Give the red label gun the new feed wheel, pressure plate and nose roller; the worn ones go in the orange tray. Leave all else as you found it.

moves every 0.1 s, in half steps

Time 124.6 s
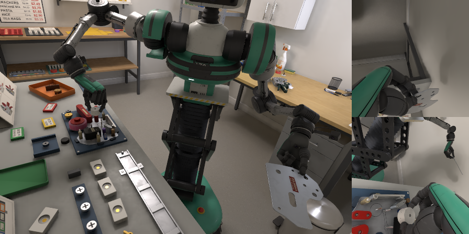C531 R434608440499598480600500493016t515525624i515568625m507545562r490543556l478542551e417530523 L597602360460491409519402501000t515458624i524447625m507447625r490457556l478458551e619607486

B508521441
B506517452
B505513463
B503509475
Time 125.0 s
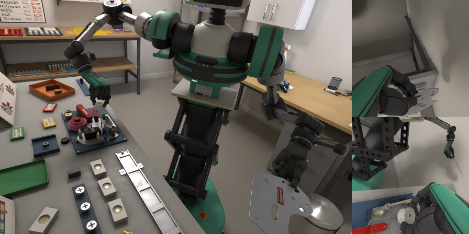C531 R435608450496598481598500480016t515525624i515568625m507545562r490543556l478542551e430530535 L587602349449491414519402499000t515458624i524447625m507447625r490457556l478458551e625607470

B501505487
hold
hold
hold
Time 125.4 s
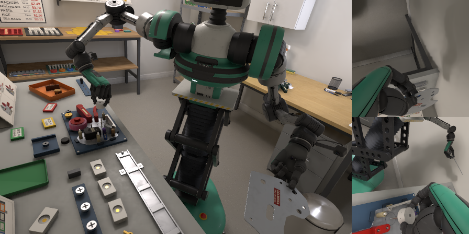C531 R435608451496598481598500479016t515525624i515568625m507545562r490543556l478542551e433530537 L585602348448491415519402499000t515458624i524447625m507447625r490457556l478458551e626607467

hold
hold
hold
hold
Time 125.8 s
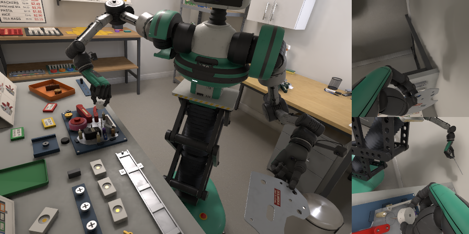C531 R435608451496598481598500479016t515525624i515568625m507545562r490543556l478542551e433530537 L585602348448491415519402499000t515458624i524447625m507447625r490457556l478458551e626607467

hold
R500514498498498500500
R503526494
R503534492496498501500
